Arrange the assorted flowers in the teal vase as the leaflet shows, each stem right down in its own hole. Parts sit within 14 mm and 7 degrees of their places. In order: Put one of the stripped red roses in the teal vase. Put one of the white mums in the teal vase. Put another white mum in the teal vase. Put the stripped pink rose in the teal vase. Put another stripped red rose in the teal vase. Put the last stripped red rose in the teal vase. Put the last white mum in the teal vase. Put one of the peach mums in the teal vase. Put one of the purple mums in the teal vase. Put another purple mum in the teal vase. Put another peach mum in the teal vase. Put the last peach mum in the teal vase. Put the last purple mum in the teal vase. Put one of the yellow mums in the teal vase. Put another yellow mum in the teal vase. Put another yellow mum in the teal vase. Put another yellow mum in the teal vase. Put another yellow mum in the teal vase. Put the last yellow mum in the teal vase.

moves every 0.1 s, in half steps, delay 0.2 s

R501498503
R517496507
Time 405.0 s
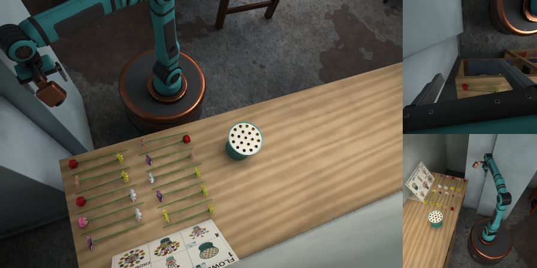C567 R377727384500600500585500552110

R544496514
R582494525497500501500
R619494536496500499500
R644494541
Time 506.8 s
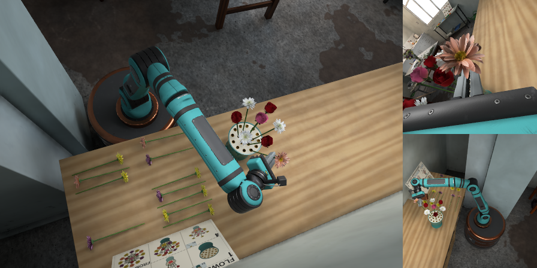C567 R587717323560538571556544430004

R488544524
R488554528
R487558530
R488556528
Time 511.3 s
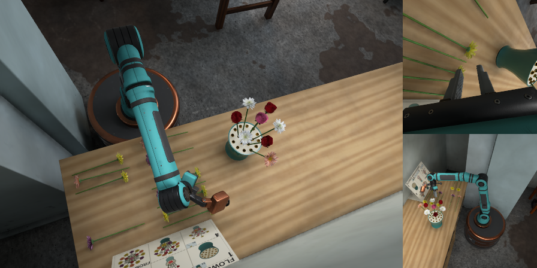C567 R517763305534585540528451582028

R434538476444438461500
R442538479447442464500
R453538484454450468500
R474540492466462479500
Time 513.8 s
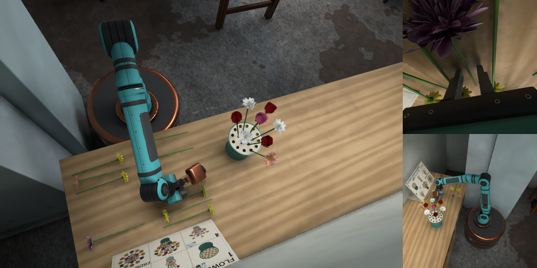C567 R510790303549585519465500594027

hold
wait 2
R501472503
R503446502
R516418501491492503500
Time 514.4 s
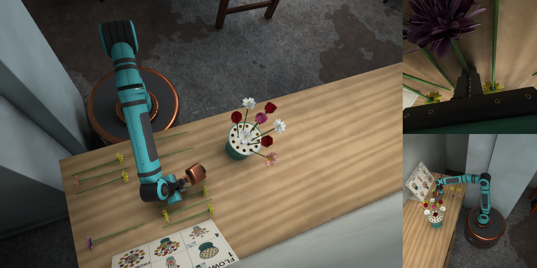C567 R510790302549585519465500594004

R536408501480484508500
R570406487463470515500
R600414472449462521500
R622440446440458527500
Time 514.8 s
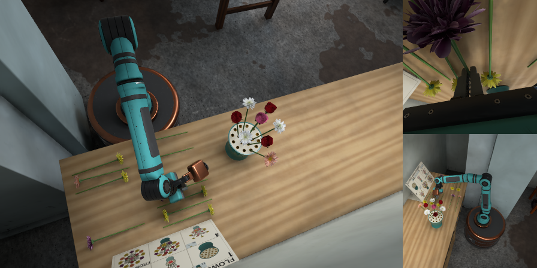C567 R512780302547587517461503592004

R633466424437460527500
R639482409441466529500
R642486401445474527500
R644478405453482526500
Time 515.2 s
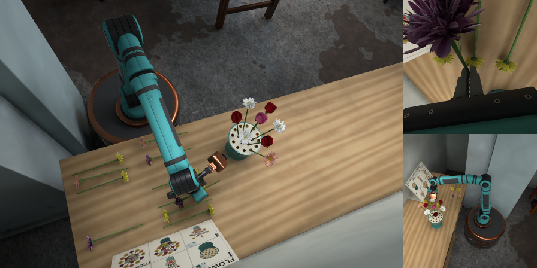C567 R527770297534594501443520580004

R645468410461490524500
R642452421471498524500
R643438431478504524500
R637422449483508525500
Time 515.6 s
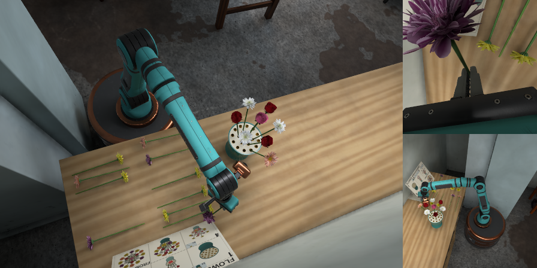C567 R553766279519595475427530562004

R631410472487508525500
R619396507489504526500
R605388541492500526500
R589384576492496529500
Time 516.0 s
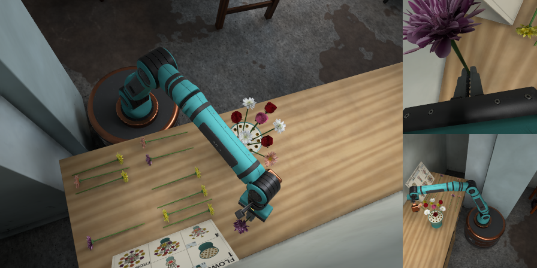C567 R576755270504594465425526561004

R571388601494492530500
R561396620492488533500
R551408633489486536500
R544424644488484543500
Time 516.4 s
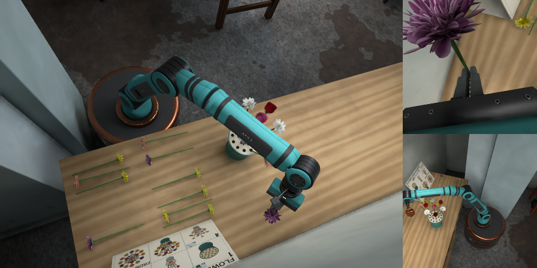C567 R592737279490591461420516558004

R539440651486482549500
R534456658486482556500
R529472661484480562500
R515486664482480565500
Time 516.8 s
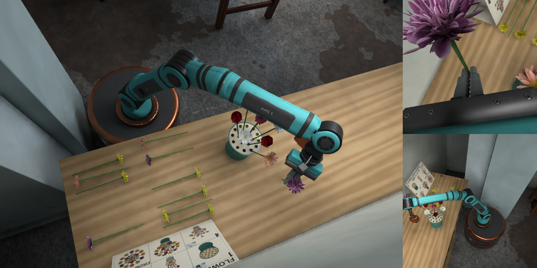C567 R601724301474584453413501550004

R499498663482478565500
R482508648482478561500
R474518628485480553500
R472526590489488536500
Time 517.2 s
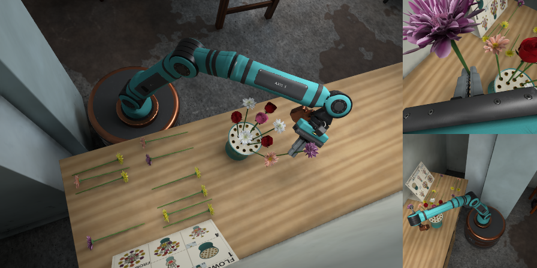C567 R605721328454566441412475540004

R474532555495494521500
R480524525
R486514510
hold
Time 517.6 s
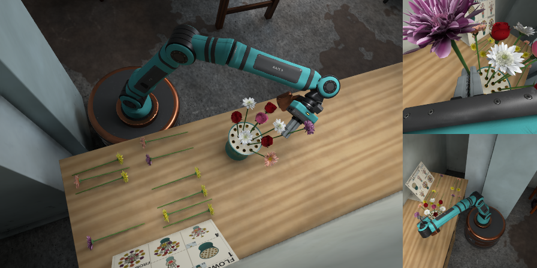C567 R601725345446549432417457535004

R496500502500500500500
hold
hold
R493500500
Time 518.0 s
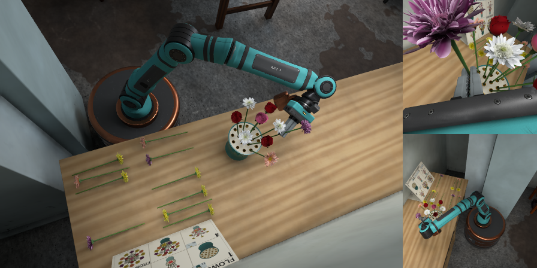C567 R600727346445549432417456535004

R490506500
R484518501
R481528504
R473544503
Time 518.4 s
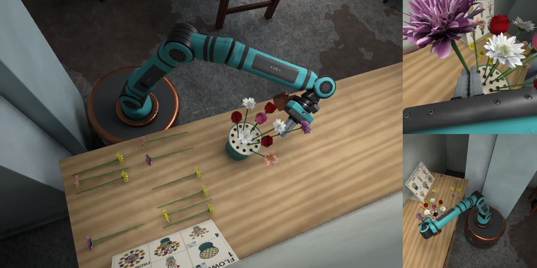C567 R600728346445548432417456535004

R468554504
R467558506
R468554507
R475542505
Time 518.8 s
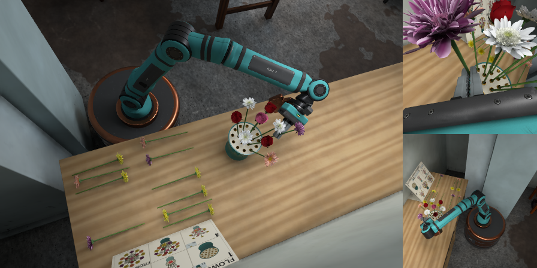C567 R596734346445548432417456535004

R481528504
hold
hold
hold
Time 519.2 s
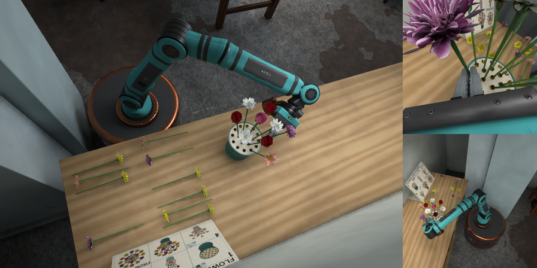C567 R592742347445548431417456535004

R497498501
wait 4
R496496499
hold
hold
hold
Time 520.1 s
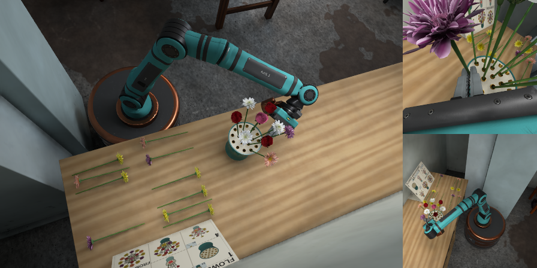C567 R592743347445548432417456535004

R497496501500500500510
hold
hold
hold
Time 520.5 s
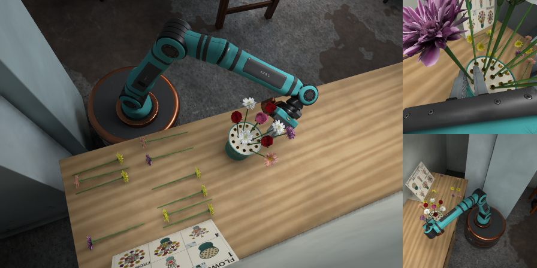C567 R591743347445548432417456535014

hold
hold
hold
R508494520
R519488540
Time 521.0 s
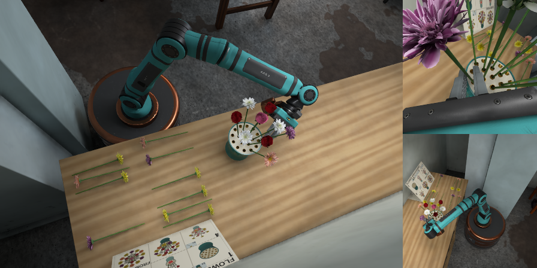C567 R591743347445548432417456535014

R529464557502500497500
R533436562505502493500
R532400559511504488500
R530372552515504481500
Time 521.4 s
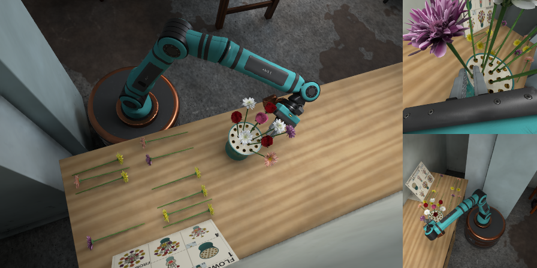C567 R594741352446549432417456535014

R519354535519504476500
R503348514521506473500
R474356482523508470500
R445370450524512468500
